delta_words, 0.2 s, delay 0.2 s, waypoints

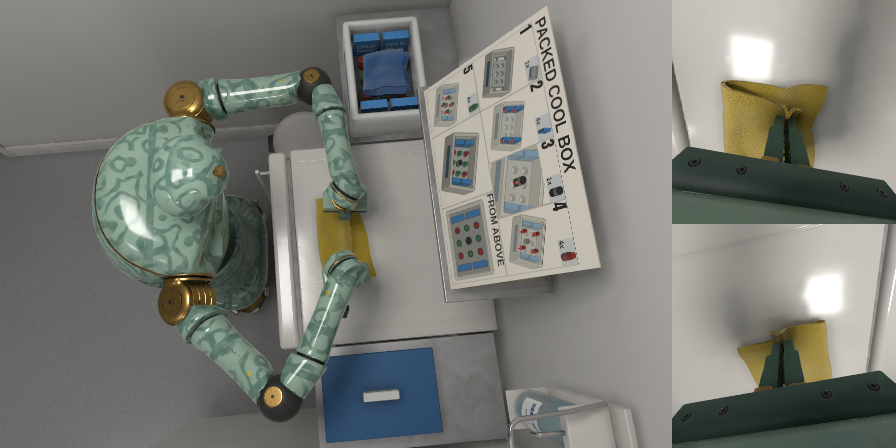R 29 1231 111, 5 100 1, -99 5 -15, 4. L 21 1255 301, -1 100 0, 100 1 0, 4. Base. Camera 1277, 0 98 21, 100 0 0

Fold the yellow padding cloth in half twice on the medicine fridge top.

R right 0 tipaway 0 close 4 L left 1 up 4 away 1 tipaway 0 close 3 B500500500
